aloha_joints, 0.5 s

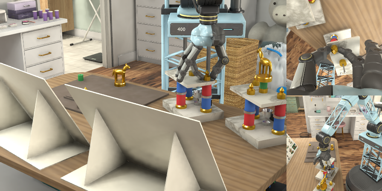R joints -1 36 5 97 -3 47 85, 754 49 168, 0 1 -100, 20 -98 -1, 20, tips 0 -22 175, 30 101 174, 0 21 178, -30 95 176. Torso joints 506. Camera 2351 1 659, -94 -10 -34, -10 99 -2
[-0.011, 0.624, 0.079, 1.693, -0.054, 0.823, 1.476, 0.13, 0.000, -0.022, 0.175, 0.030, 0.101, 0.174, 0.000, 0.021, 0.178, -0.030, 0.095, 0.176, 0.506]

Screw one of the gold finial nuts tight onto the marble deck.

[0.043, 0.624, 0.156, 1.695, -0.122, 0.824, 1.189, 0.17, 0.000, -0.026, 0.175, 0.030, 0.102, 0.174, 0.000, 0.024, 0.177, -0.030, 0.095, 0.176, 0.506]
